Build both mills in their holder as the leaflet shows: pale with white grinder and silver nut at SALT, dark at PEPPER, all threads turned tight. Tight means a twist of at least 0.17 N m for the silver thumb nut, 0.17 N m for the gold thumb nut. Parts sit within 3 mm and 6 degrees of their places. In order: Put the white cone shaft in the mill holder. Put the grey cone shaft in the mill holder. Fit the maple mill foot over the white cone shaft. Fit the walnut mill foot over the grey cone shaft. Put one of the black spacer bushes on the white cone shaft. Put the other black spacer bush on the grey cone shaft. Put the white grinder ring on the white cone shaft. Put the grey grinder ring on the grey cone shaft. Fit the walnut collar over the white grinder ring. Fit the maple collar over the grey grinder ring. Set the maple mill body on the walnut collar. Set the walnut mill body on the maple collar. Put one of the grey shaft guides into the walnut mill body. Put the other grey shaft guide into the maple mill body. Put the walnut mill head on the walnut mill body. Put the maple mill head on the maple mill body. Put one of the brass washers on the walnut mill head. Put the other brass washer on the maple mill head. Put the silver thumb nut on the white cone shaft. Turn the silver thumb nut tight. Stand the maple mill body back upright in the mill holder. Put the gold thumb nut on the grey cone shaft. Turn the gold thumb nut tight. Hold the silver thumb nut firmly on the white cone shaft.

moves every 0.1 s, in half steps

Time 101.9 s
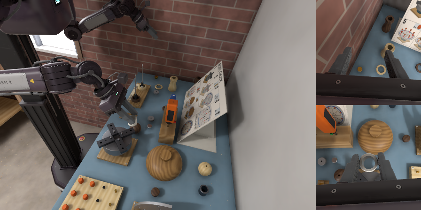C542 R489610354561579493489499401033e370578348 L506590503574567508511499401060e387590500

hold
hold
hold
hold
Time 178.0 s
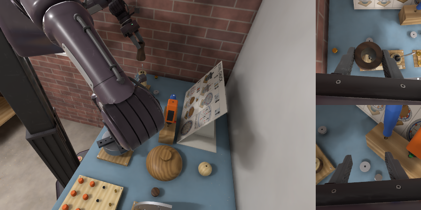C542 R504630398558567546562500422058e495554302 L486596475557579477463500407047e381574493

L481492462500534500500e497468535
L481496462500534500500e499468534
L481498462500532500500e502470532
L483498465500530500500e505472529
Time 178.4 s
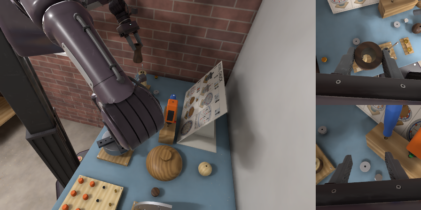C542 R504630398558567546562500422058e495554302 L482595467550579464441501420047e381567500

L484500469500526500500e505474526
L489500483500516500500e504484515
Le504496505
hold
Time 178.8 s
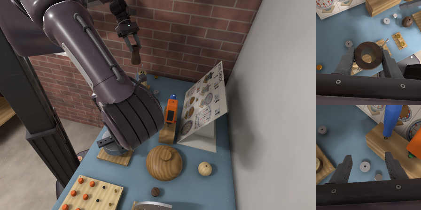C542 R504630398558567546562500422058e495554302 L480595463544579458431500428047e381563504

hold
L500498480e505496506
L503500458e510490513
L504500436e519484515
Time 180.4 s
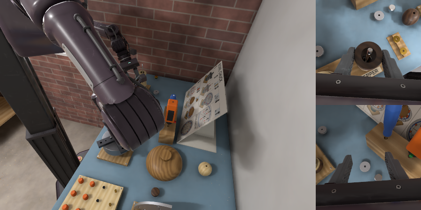C542 R504630398558567546562500422058e495554302 L482635439544579457431499428047e381572495

L496520501
L497516500
L496516501
L496514501
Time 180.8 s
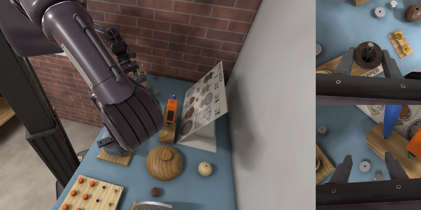C542 R504630398558567546562500422058e495554302 L482638440544579457431500428047e380572494

hold
hold
hold
L499500498500500500521
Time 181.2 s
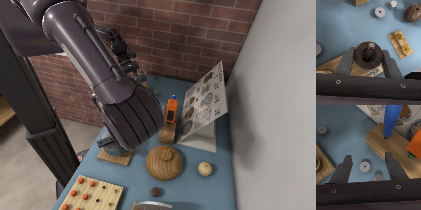C542 R504630398558567546562500422058e495554302 L482638440544579457431499428047e381573494

hold
hold
hold
hold
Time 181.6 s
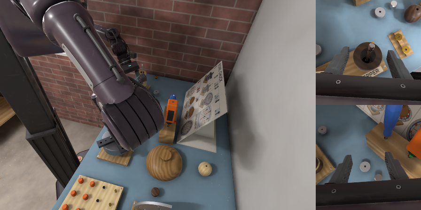C542 R504630398558567546562500422058e495554302 L482638439544579457431499428068e381573494

hold
R494506502497504502493 L492492503
R488520504493514508500 L484484512
R483534508491522515500 L473472524
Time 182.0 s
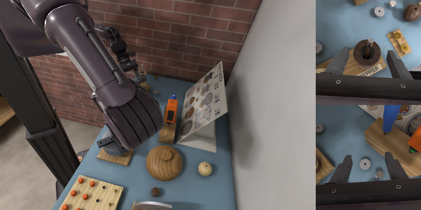C542 R503634399558571540557500418056e495557305 L480636441544579457431499428068e379571495

R480542510489526519500 L461460535
R479546512488528520500 L461460535
R477548513489528521500 L470468526
R477544510492526519500 L481480515
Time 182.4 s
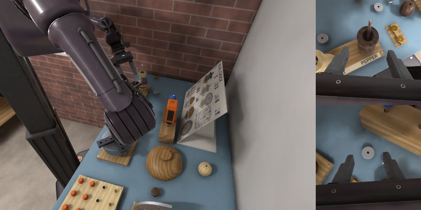C542 R499644402553582522538500407051e492566312 L473628448544579457431499428068e372562502

R481538508493524518500
R485526504495516514500
R493512498
hold
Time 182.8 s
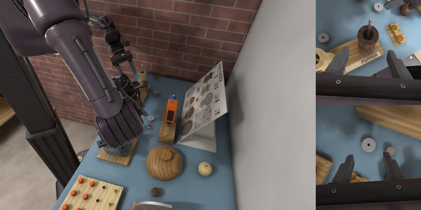C542 R497649403548587514528500404051e486572314 L473628448544579457431499428068e372561502

R499498498500500500500
hold
L497498500
R503508500
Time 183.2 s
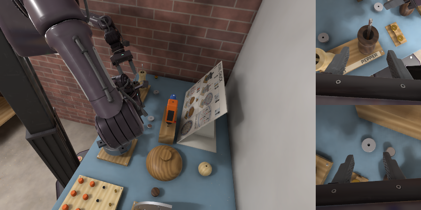C542 R497649403548587514528500404051e485572314 L473628449544579457431499428068e372561502

R512524503
R525538506
R535550509
R532550508
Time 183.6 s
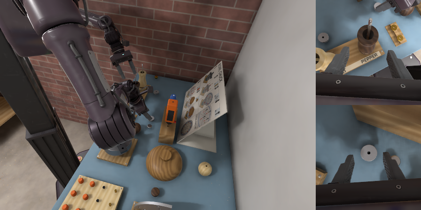C542 R503659405548587514528500404051e481575315 L473628449544579457431499428068e372561502

R522538506e493512513
R514524502500500500494
R508512501
R503506500
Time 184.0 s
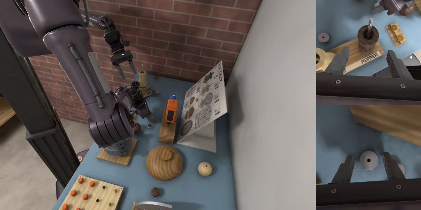C542 R506664406548587514528500404051e480577317 L473628449544579457431499428068e372561502

R502502499
hold
R499500498500500500494
hold
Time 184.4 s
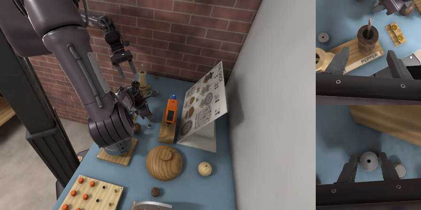C542 R506665406548587514528500404039e479578317 L473628449544579457431499428068e372561502

R499498498502500499494
hold
R499498498500500500494
hold
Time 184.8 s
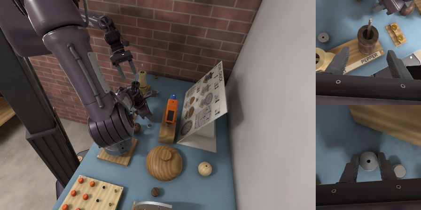C542 R507664406548587514528500404034e479578317 L473628449544579457431499428068e372561502

R499498498500500500494
R497490500 L502494506502494499494
R497474500 L509482518499486498500
R492456506500494500500 L516470531498478497500
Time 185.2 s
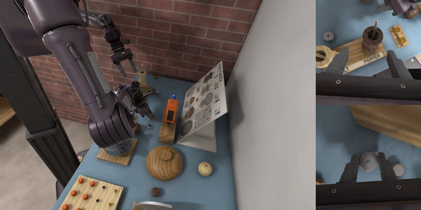C542 R506662406548587514529500404034e480577316 L474626451547578459435499424068e371560503

R483442521500486500500 L521462544498470497500
R476432534500478500500 L525462549498466497500
R469426544500472500500 L524468550499466496500
R465420550500470500500 L525472552498466494500
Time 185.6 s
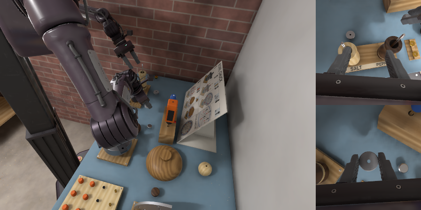C542 R500645414544587523546500411034e482575315 L480618463559576472458499409062e368556505

R465420550500470500500 L525478552498466494500
R465420550500470500500 L524482550499464496497
R464420548500468500500 L524486550499464496497
R464420548502468499500 L524492550501466494500
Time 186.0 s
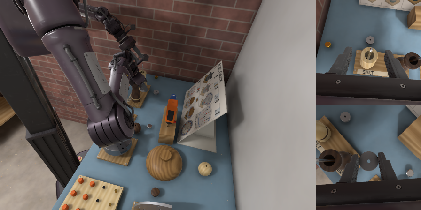C542 R493627426537587533566500425034e479577317 L486614475567573488484499401059e366555504

R463422547502470499500 L522502551501466494500
R464430548500468500500 L522510551501466494500
R464448548500468500500 L522516551502466496500
R466466544500472500500 L522526551502466496500
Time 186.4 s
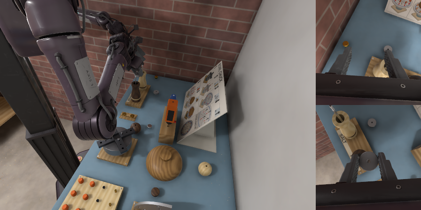C542 R485613437529587541582500443034e466586325 L491617487570571507510500401059e366560500

R471482538500476500500 L524536550501466494500
R480492523501484502500 L521540550501466494500
R491496507 L521542550502464496500
R497498500502498499500 L519538544504468495500
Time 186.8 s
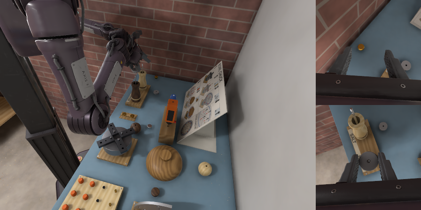C542 R481612442524587544588500452034e460589331 L496627499568568526536499407059e370569493

L514530535505474496500
L508518524502482499500
L502506509
R498500497
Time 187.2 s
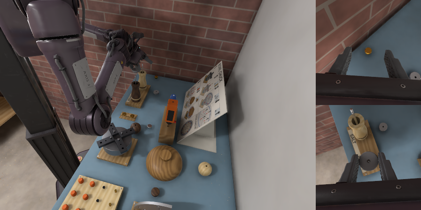C542 R482612442524586544588500452034e461589331 L498630503566567534546500411059e373574490

L498498497
hold
hold
hold
R499498496 L503498498
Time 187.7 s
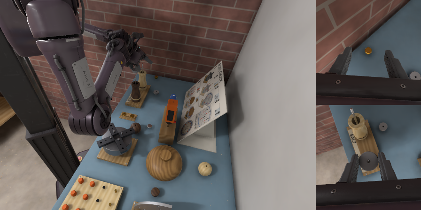C542 R482612442524586544588500452034e461588331 L498630503566567534546500411059e373574490

R499498496 L503498498
hold
L499498496
hold
R500500497
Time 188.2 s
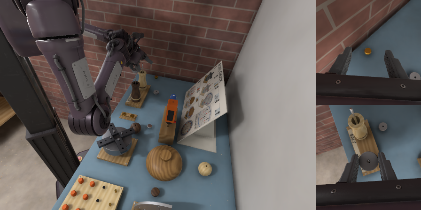C542 R482612442524586544588500452034e461588331 L498630503566567534546500411059e374574490

R500508497
R500516497498500501500
R500514497
R499508498
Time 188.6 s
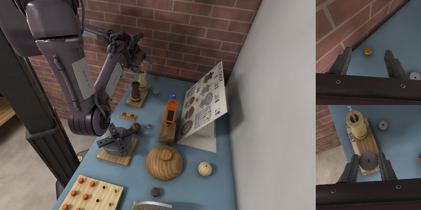C542 R482615442524587543588500452034e461588330 L498630503566567534546500411059e374574490

R500506497
R500506497
R498504497
R498504497
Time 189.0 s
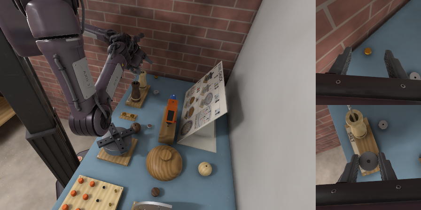C542 R482616442524587543588500452034e461588330 L498630503566567534546500411059e374574490

hold
hold
hold
R499512498
R499528498
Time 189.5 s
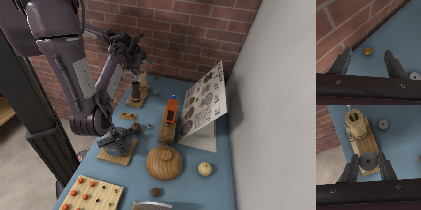C542 R482618442524587543588500452034e462588330 L498630503566567534546500411059e374574490

R499538498e531490491
R498542497e533488490
R499540496e522492493
R498534497e512496496
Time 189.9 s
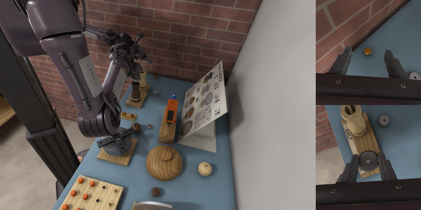C542 R482627442524587543588500452034e469586328 L498631503566567534546500411059e374574490

R498524497e508498497
R499516498e506498498
R499514498e503498500
R498514497
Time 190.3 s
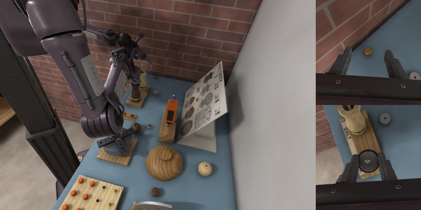C542 R482630442524587544588500452034e471585327 L498630503566567534546500411059e374574490

R499516496
hold
hold
R498504497
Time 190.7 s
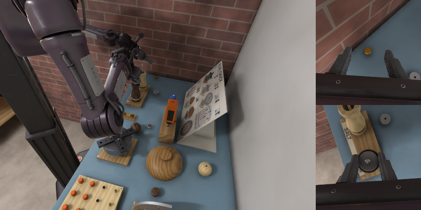C542 R482630442524586545588500452034e471584327 L498630503566567534546500411059e374574490

R499496496
R499492498
L498496497502500499500
R499498498
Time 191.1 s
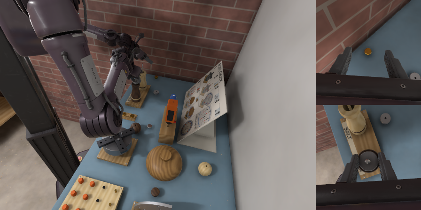C542 R482630442524587543588500452034e470585327 L498630503566567534546500411059e374574490

R500508497 L498498497
R500512497
R498514497
R498514497500500500500
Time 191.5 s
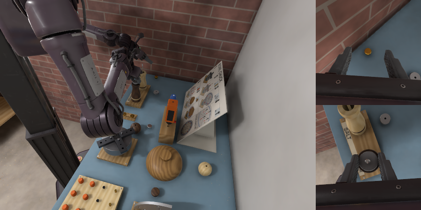C542 R482630442524586544588500452034e471585327 L498630503566567534546500411059e374573490

hold
hold
R499504496
R498496494
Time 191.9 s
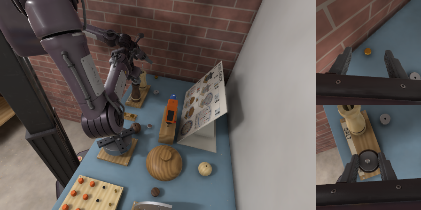C542 R482630442524586544588500452034e471585327 L498630503566567534546500411059e374574490

R496492495
hold
R496500495
R499508496
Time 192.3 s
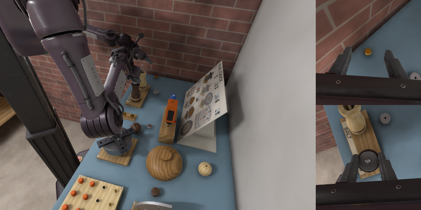C542 R482630441524587544588500452034e471585327 L498630503566567534546500411059e374574490

R499512496
R498512497
R498514497
hold
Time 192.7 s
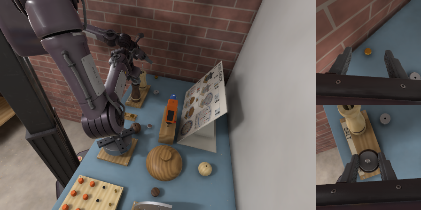C542 R482630442525586545588500452034e472584327 L498630503566567534546500411059e374573490

hold
R499508496
R499502496498500501529
R498500497498500501500
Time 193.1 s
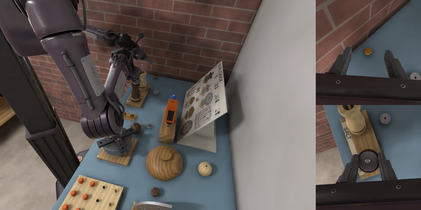C542 R482630442524586544588500452034e471584327 L498631503566567534546500411059e374574490

hold
hold
hold
hold
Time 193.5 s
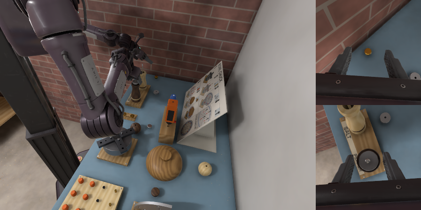C542 R482631441524587544588500452058e471585327 L498630503566567534546500411059e374574490

hold
hold
R499502498
R499510498
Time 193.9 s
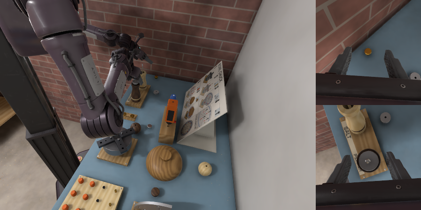C542 R482631442524587544588500452063e471585327 L498630503566567534546500411059e374573490

R499520498
R499524498
R499522498
R499512498
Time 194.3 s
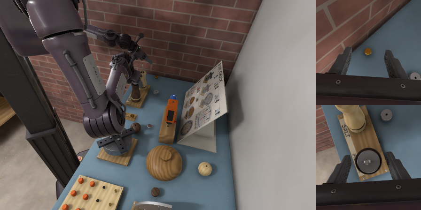C542 R482636442524587544588500452063e472584327 L498630503566567534546500411059e374573490

R498504497
hold
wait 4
R497500500
hold
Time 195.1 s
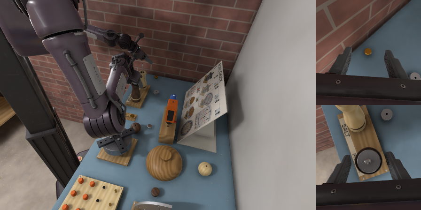C542 R482636442524587544588500452063e472584327 L498630503566567534546500411059e374573490

R499498498
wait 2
R499500498500500500494
R500500497
hold
